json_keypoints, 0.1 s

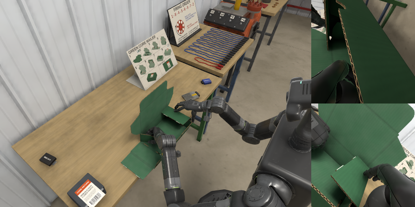R 521 -139 879, 33 6 -94, 92 20 34, 96, tips 15 -13 123, 21 105 124, 4 107 125, -13 107 122, -28 104 102. L 594 88 820, 61 27 -74, -31 95 9, 0, tips 16 -38 124, 21 -50 125, 5 -48 124, -12 -44 120, -27 -48 109. Base. Camera 152 605 1796, 43 -56 -71, -79 -61 0
{"right": {"points": [481.1, -146.1, 991.8, 467.7, -150.5, 859.2, 574.4, -127.5, 898.4], "thumb": [15.5, -13.2, 122.7], "index": [20.8, 105.4, 124.2], "middle": [4.0, 106.9, 125.2], "ring": [-12.8, 106.6, 121.7], "little": [-28.0, 104.0, 102.4]}, "left": {"points": [520.2, 55.5, 909.4, 590.8, 97.7, 821.4, 597.0, 78.7, 819.6], "thumb": [15.7, -38.0, 123.8], "index": [20.6, -50.5, 125.4], "middle": [5.5, -47.8, 123.6], "ring": [-12.4, -44.2, 120.1], "little": [-27.0, -47.6, 108.7]}, "base": [0.0, 0.0, 0.000]}

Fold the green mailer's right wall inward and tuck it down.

{"right": {"points": [477.0, -142.7, 987.5, 464.3, -147.7, 854.9, 571.3, -127.2, 894.6], "thumb": [15.5, -12.2, 122.7], "index": [21.1, 106.3, 123.6], "middle": [4.1, 106.1, 125.2], "ring": [-12.7, 106.6, 121.7], "little": [-27.7, 104.7, 101.8]}, "left": {"points": [521.3, 55.8, 898.0, 590.1, 98.4, 808.8, 596.2, 79.5, 806.7], "thumb": [20.9, -77.3, 100.8], "index": [17.9, -26.4, 112.9], "middle": [5.0, -39.8, 118.9], "ring": [-11.5, -42.4, 119.3], "little": [-26.8, -47.8, 108.0]}, "base": [0.0, -0.1, 0.000]}
